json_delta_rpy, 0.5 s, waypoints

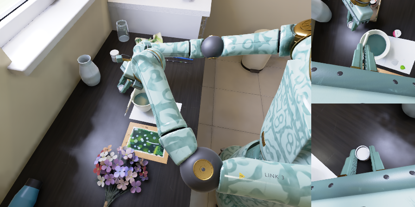R 788 -138 24, 45 47 -76, 72 -69 0, 28. L 668 -53 182, 34 -42 -84, -93 -3 -36, 4. Camera 490 400 696, 14 -58 -80, -97 -22 -1

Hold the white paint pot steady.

{"right": {"position": {"x": 0.3, "y": 0.0, "z": -0.9}, "grip": 0.24}, "left": {"position": {"x": 80.2, "y": -18.3, "z": 22.9}, "rotation": {"roll": -30.1, "pitch": 6.7, "yaw": 12.5}, "grip": 0.00}}
